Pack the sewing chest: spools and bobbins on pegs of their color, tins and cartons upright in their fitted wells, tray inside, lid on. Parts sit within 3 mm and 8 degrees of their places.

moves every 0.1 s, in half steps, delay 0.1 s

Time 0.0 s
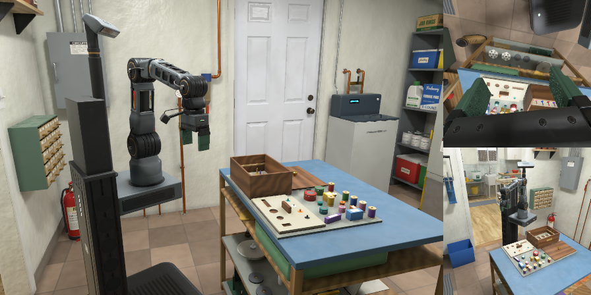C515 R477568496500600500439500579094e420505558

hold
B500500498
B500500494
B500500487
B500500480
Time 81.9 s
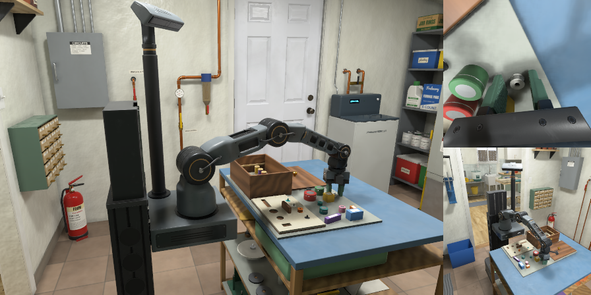C515 R619639554499600500600501494036e546561523

hold
R500500500500500500464
hold
hold
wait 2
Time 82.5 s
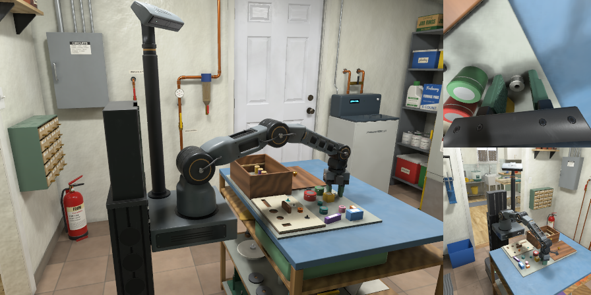C515 R620640555499600500600501494035e546562523

hold
hold
hold
R500494500
R500472500
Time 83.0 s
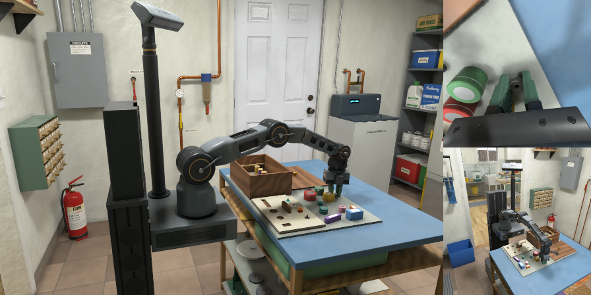C515 R620640555499600500600501494020e546562523

R497450497
R487444493
R473450483
R448468467
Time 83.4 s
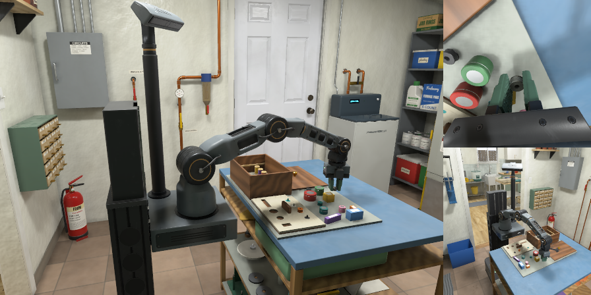C515 R618630554500600500600500494020e542551522

R423484453
R412498448
R410506448
R410510446
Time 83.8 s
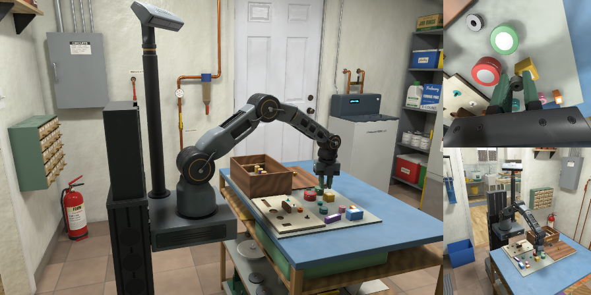C515 R603627545500600500600500493020e534536517

R408510445
R410510446
R413510449
R426510456
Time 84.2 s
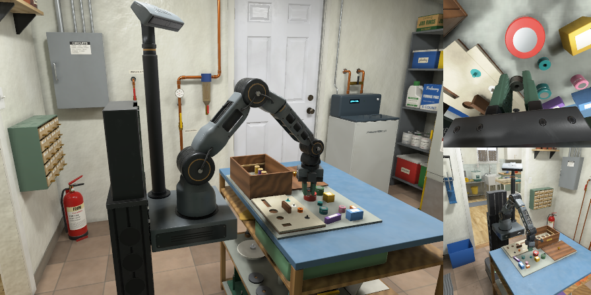C515 R583629533500600500600500493020e523523511

R442510466
R464512479
R484512490
R495508497
